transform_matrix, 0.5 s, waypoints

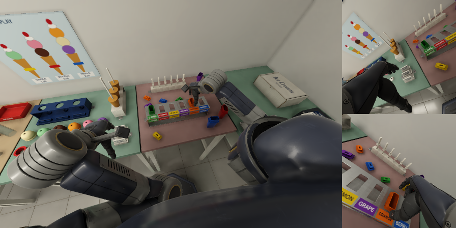R 475 -303 939, 0 -1 -100, 99 -15 0, 46, tips 15 4 124, 15 88 125, 6 43 70, -10 41 60, -22 40 55. L 327 117 1025, 0 0 -100, -100 0 0, 96, tips 15 12 123, 21 -106 124, 4 -106 125, -13 -107 122, -28 -104 102. Base. Camera 100 -28 1422, 54 -20 -82, -36 -93 0
right matrix: 0.150 0.989 0.002 0.475 0.989 -0.150 -0.007 -0.303 -0.007 0.003 -1.000 0.939; gripper: 0.046; thumb: 0.015 0.004 0.124; index: 0.015 0.088 0.125; middle: 0.006 0.043 0.070; ring: -0.010 0.041 0.060; little: -0.022 0.040 0.055
left matrix: 0.000 -1.000 -0.002 0.327 -1.000 0.000 0.002 0.117 -0.002 0.002 -1.000 1.025; gripper: 0.096; thumb: 0.015 0.012 0.123; index: 0.021 -0.106 0.124; middle: 0.004 -0.106 0.125; ring: -0.013 -0.107 0.122; little: -0.028 -0.104 0.102
base: 0.000 0.000 0.000

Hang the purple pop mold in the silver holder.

right matrix: 0.623 0.782 -0.005 0.628 0.782 -0.623 -0.007 -0.432 -0.008 0.000 -1.000 0.956; middle: 0.006 0.043 0.074; ring: -0.010 0.040 0.066; little: -0.021 0.039 0.059
left matrix: 0.000 -1.000 -0.003 0.327 -1.000 0.000 0.002 0.117 -0.002 0.003 -1.000 1.025
